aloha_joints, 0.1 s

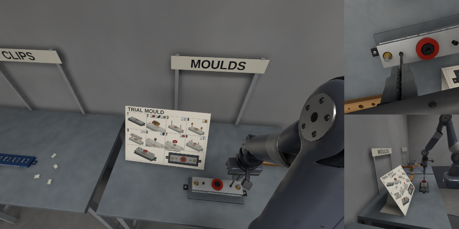R joints 2 25 118 1 35 -15, 373 -9 153, 4 1 -100, -21 98 0, 4. Torso joints 586. Base. Camera 21 173 796, 70 17 -69, 24 -97 0
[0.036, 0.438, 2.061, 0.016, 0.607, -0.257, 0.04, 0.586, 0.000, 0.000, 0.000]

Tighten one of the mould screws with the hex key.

[0.050, 0.443, 2.055, 0.043, 0.619, -0.808, 0.00, 0.586, 0.000, 0.000, 0.000]
